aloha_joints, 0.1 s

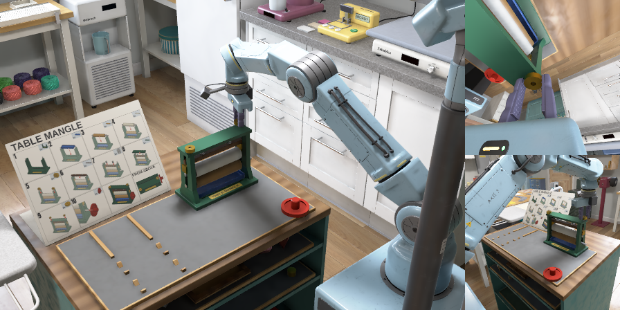R joints -11 50 -20 59 -10 88 77, 711 23 205, 0 0 -100, 94 -33 0, 27. Torso joints 546. Base. Camera -486 949 1005, 68 -51 -52, -61 -79 -2
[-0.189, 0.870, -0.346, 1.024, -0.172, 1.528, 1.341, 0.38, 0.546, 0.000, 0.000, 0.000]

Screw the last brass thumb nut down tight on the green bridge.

[-0.234, 0.871, -0.460, 1.053, -0.087, 1.531, 1.765, 0.00, 0.546, 0.000, 0.000, 0.000]
